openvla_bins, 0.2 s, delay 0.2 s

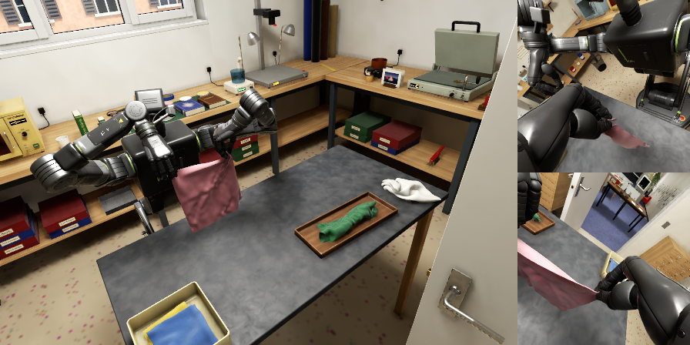R -287 4 1023, 17 85 50, 58 33 -75, 0, tips 15 43 125, 22 50 126, 7 51 127, -12 47 122, -27 49 109. L -116 -75 1120, 3 79 61, 100 -4 1, 0, tips 15 -40 125, 21 -53 127, 2 -49 125, -12 -47 122, -28 -49 109. Base. Camera 823, -8 -84 -54

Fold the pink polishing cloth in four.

127 135 138 130 127 129 0 128 128 128 128 128 128 128 128 128 128 128 128 128 128 128 127 135 138 128 128 128 0 128 128 128 128 128 128 128 128 128 128 128 128 128 128 128 128 128 128
